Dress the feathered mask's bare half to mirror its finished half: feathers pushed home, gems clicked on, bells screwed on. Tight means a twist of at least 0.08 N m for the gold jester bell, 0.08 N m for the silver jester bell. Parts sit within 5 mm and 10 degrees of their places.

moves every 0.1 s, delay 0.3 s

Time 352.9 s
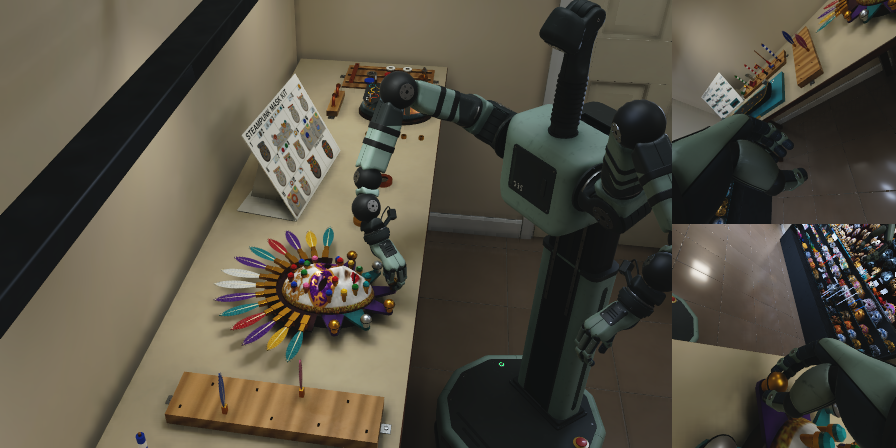C536 R531795594500600500552500415017t512523604i520553606m505553605r492534551e534691653 L618751492500600500594500534027t513480604i518442605m503441605r490441602e635659546

R500498502500550500500e507494485
R501498502499546500500r500501498e507498478
R501498502499543500500
R501498502500541499500e519498453
R501498501500543500500e515507456
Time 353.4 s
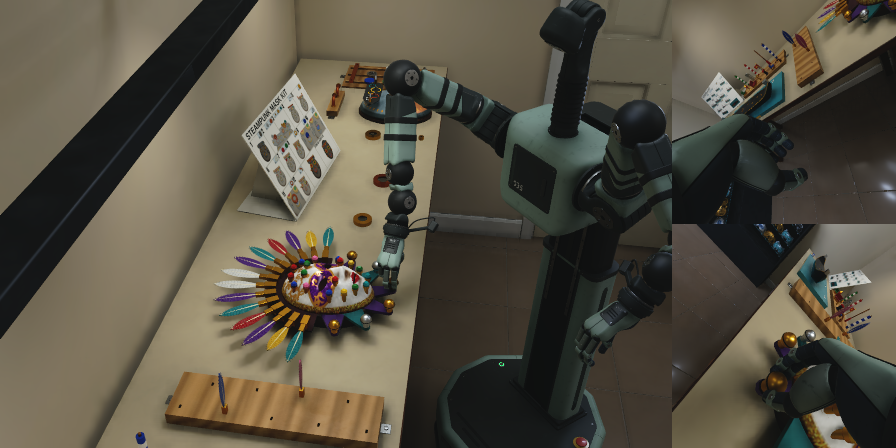C536 R531795594500600500457500410017t512523604i521552606m505553605r492534549e536686653 L618751492500600500594500534027t513480604i518442605m503441605r490441602e635659546

R501498501500545500500i497489496r499501499e514514459
R501498502500549500500
R501498502500553500500
R501498502500556500500
R501498502499557499500
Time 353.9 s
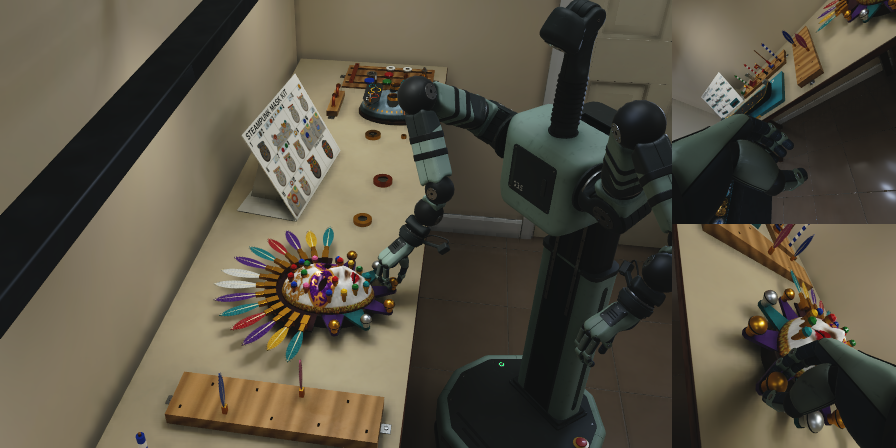C536 R530795595500600500406500466017t512523604i521552606m505553605r492535547e544688633 L618751492500600500594500534027t513480604i518442605m503441605r490441602e635659546

R501498502499557499500e511519478
R501498502500556499500e513519478
R501498502500556499500e513519480
R501498501499556500500e513518482
R501498501499543500500
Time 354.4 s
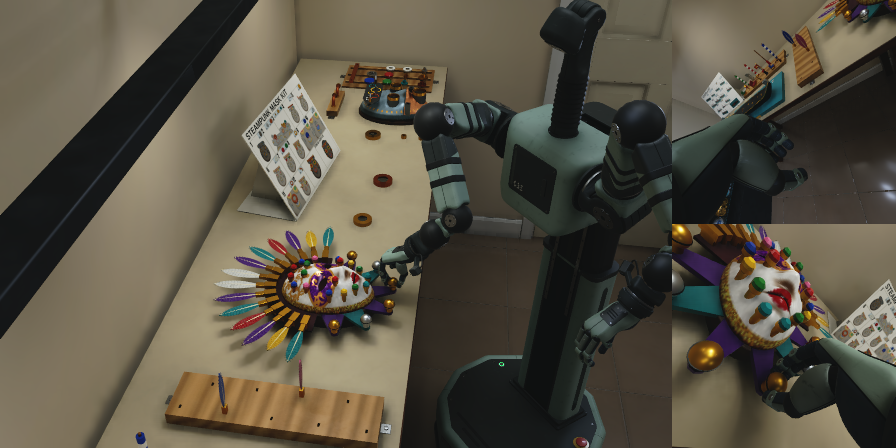C536 R530795595500600499422500562017t512522604i520552606m505552605r491536546e553696617 L618751492500600500594500534027t513480604i518442605m503441605r490441602e635659546

R501497501500521499500
hold
hold
hold
R501498501499498500500t502508499i499495499m500497499
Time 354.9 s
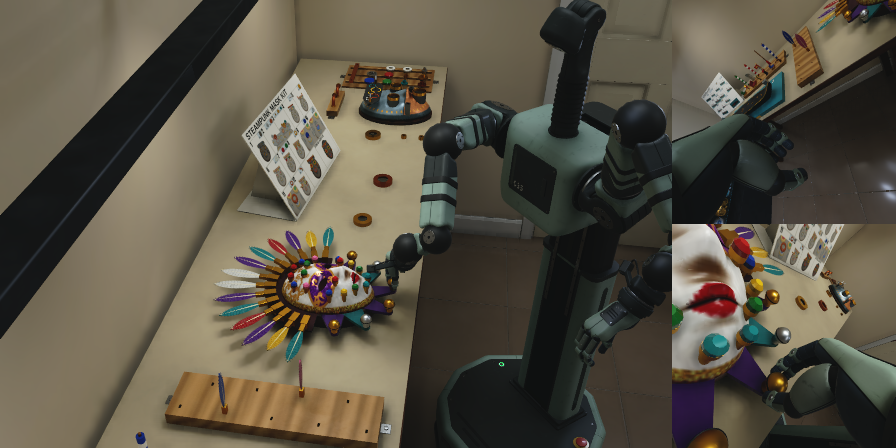C536 R530795595500600500491500600017t512522604i520552606m505553605r491536546e557705610 L618751492500600500594500534027t513480604i518442605m503441605r490441602e635659546

R501498502499497500500t499500500i500499500m500499500
Rt500499500i500501500m500501500
R501498502500496500500
R501498501500477500500t500500499i500501499m500501499
R501499502500456501500t500499500m500501500e503479506
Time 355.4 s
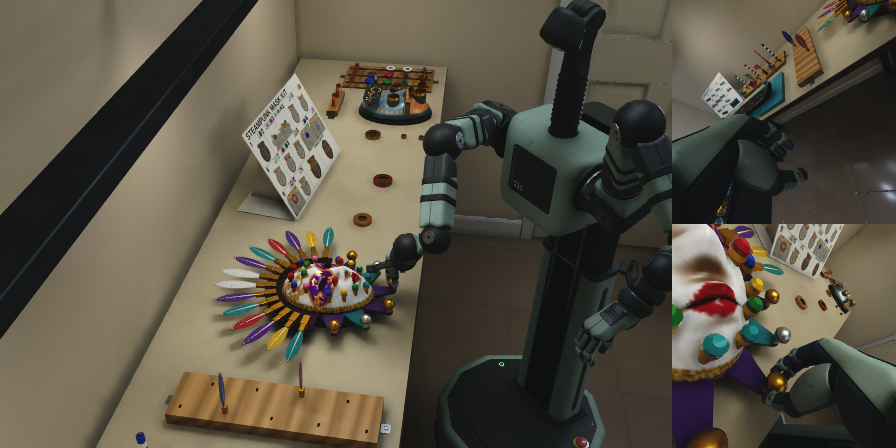C536 R531795595500600499490501599019t512521605i521553606m505553606r491536546e557704610 L618751492500600500594500534027t513480604i518442605m503441605r490441602e635659546

R501499502500446501500t500495500i500504500m500505500e500476511
R501499502500445501500t500491500i500511500m500510500r500499504e494480515
R500499501500445500500t500493500i499512499m500509500r501498505
R499500500500444500500t501497500i499507500m500505500r501498506e489483521
R500500500500444501500t501501500i499501500r500499505e482487526
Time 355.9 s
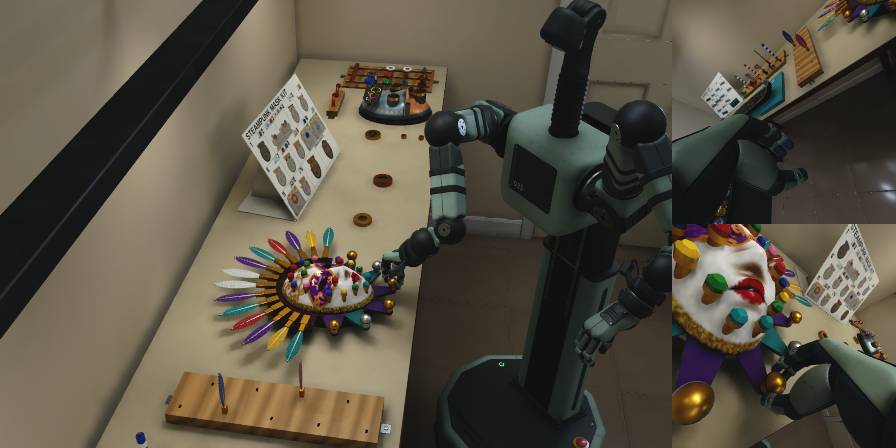C536 R531794595500600500440500580024t512519604i521555606m505556606r491536546e557696613 L618751492500600500594500534027t513480604i518442605m503441605r490441602e635659546

R500499500500445501500r500500504
R500499501500449501500
R500499501499453501500e488484532
R500499501499456500500r500500501e490485533
R500498501500459500500
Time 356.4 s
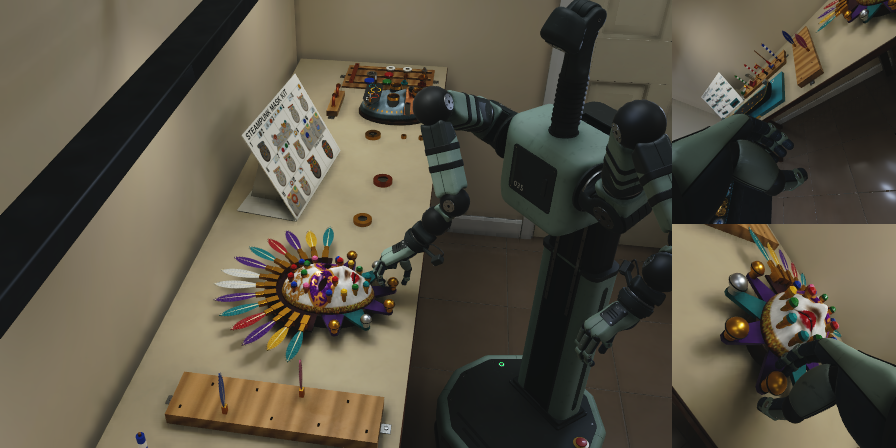C536 R530795595500600500401500490038t513514604i520565606m505564606r491534554e550687626 L618751492500600500594500534027t513480604i518442605m503441605r490441602e635659546

R499499501500460501500
R499499501500458501500
R499499501500456501500
R500499501500453501500
R501500500500449501500
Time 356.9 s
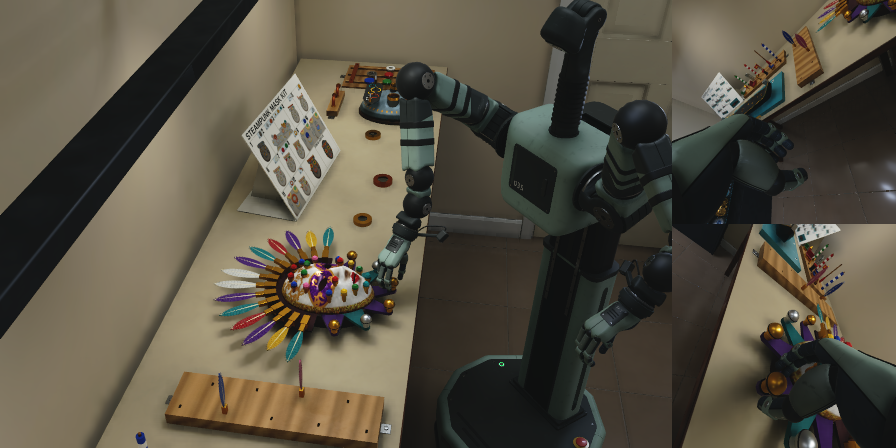C536 R531795595500600500438500422037t513514604i520564606m505564606r492534555e541683645 L618751492500600500594500534027t513480604i518442605m503441605r490441602e635659546

R501500500500445500500
R500499501500444500500
R501499501500444501500
R502500501501444501500
R502500502501444501500
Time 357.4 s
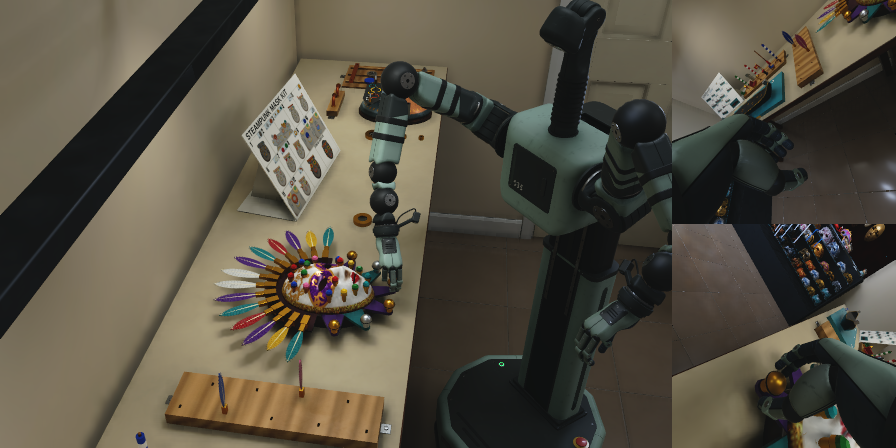C536 R531794594500600500522500402037t513514604i520564606m505564606r492534555e534688656 L618751493500600500594500534027t513480604i518442605m503441605r490441602e635659546

R502500502501444500500
R502499502501444500500
R502499502501444501500
R502499502501451501500
R502499502501472500500
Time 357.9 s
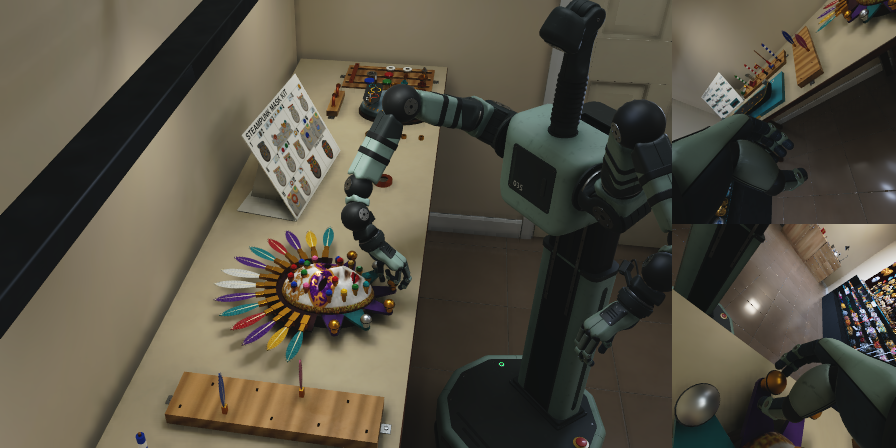C536 R530795594500600499595500469037t513514604i520564606m505564606r492534555e536697639 L618751492500600500594500534027t513480604i518442605m503441605r490441602e635659546

R501499502500491500500
hold
hold
hold
R501500500500502500500i500499500m500499500
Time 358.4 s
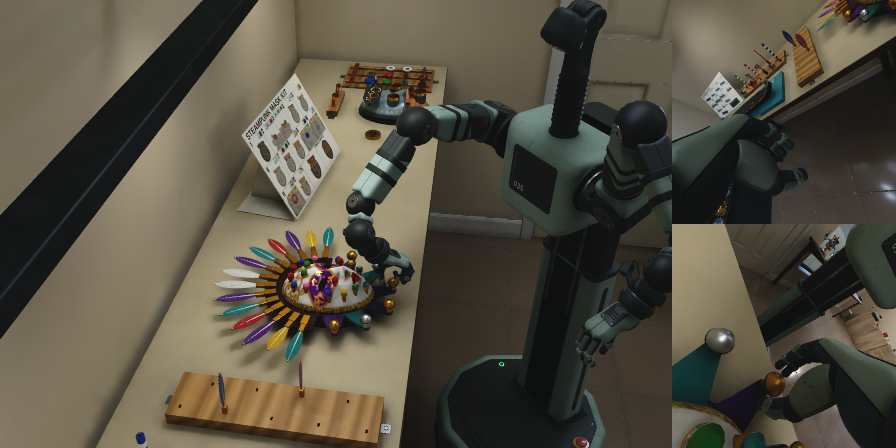C536 R531794594500600500594501535037t513514604i520564606m505564606r492534555e542701625 L618751492500600500594500534027t513480604i518442605m503441605r490441602e635659546

R501500500500503499500t500504500i500495500m500495500
Rt500505500i500494500m500494500
Ri500494500m500494500
Rt500504500i500494500m500494500
Rt500504500i500494500m500494500
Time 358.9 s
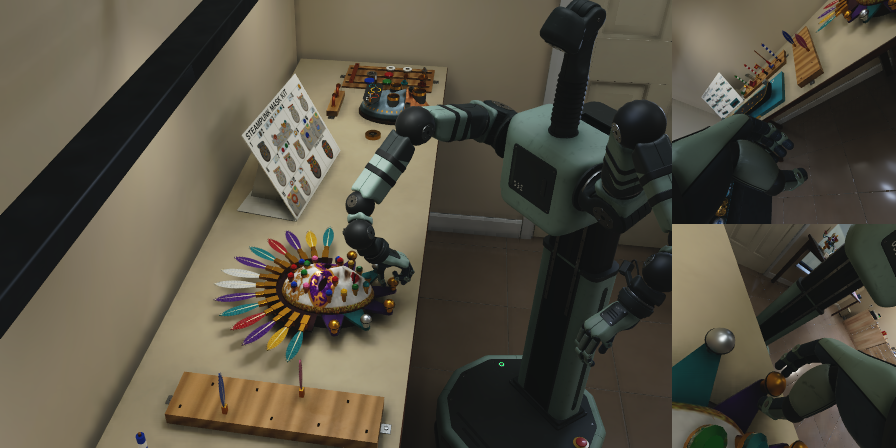C536 R531794594500600500594500533035t513515604i520563606m505563606r492534555e542702626 L618751492500600500594500534027t513480604i518442605m503441605r490441602e635659546

Rt500504500i500494500m500494500
Rt500505500i500494500m500499500
Rt500505499i500497499m500497498
R500500501500504500500t501511497i499495498m500495497r500500498
R500500501500523500500t501516495i499492497m500492496
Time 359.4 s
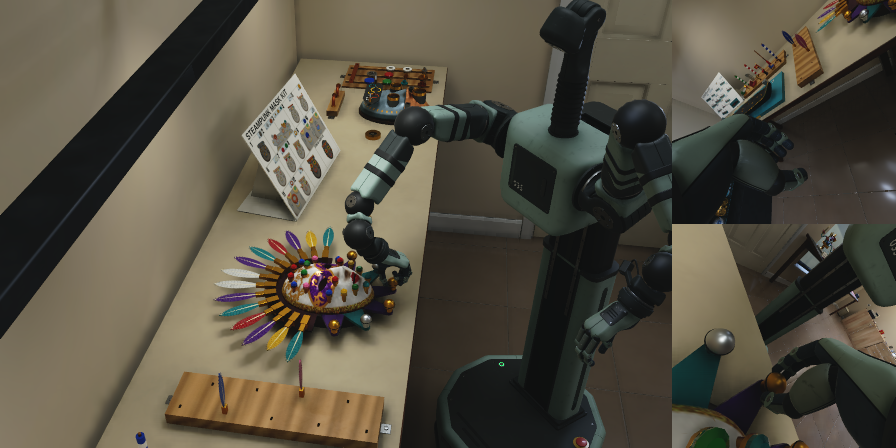C536 R531795595501600500595500532021t513520605i520554606m505554606r492534555e542702626 L618751492500600500594500534027t513480604i518442605m503441605r490441602e635659546

R500500501500544500500r500500497
R500499501499554500500t501515496i499491497m500491497e482485543
R501498501499556500500r500500498
R501498501499555500500i498491497r500500498
R500499501500555499500t502515496r500500498
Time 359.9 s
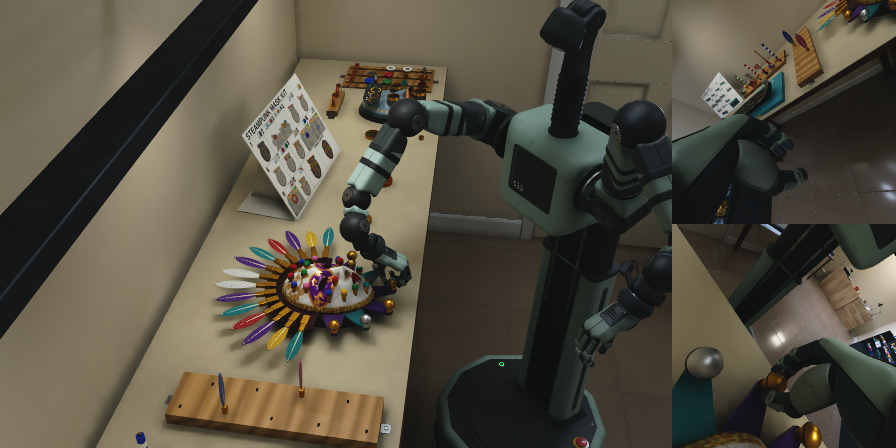C536 R531795594500600500599500489018t513523604i521553606m505554605r492534553e538700633 L618751492500600500594500534027t513480604i518442605m503441605r490441602e635659546

R500498501500556499500
R500498501499556500500t503515496r500500498
R500499501499556500500
R500498501500555500500
R500498501500551500500r500501498
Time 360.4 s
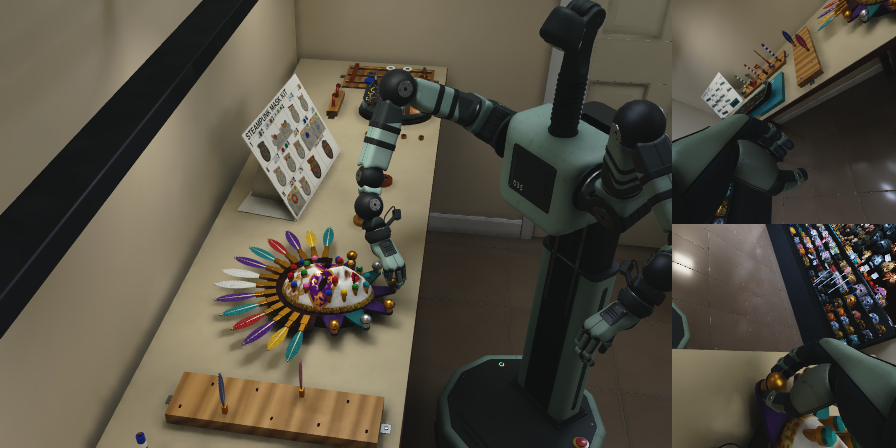C536 R531795594501600500542500409018t512522604i520553605m506553605r492534550e533691653 L618751492500600500594500534027t513480604i518442605m503441605r490441602e635659546

R501499501500547500500e509493481
R501499501500544500500
R501499501500541500500
R501499500500540500500r500501499
R502499500500542500500e518506456
